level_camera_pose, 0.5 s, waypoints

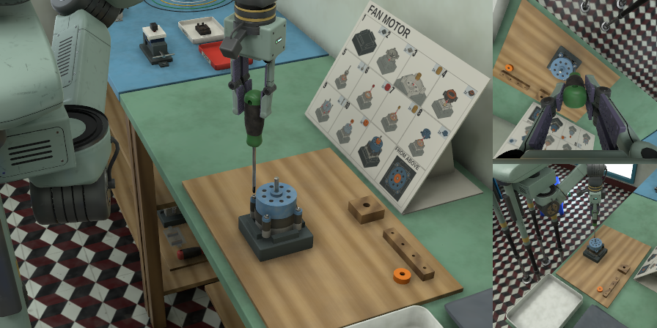R 13 581 1059, 0 100 0, -86 0 52, 31. Base. Camera 864, 0 55 83, 100 0 0
R503645515500600500414500552031 B500500500

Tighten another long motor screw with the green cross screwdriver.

R504645515500600500418500443022 B499500500
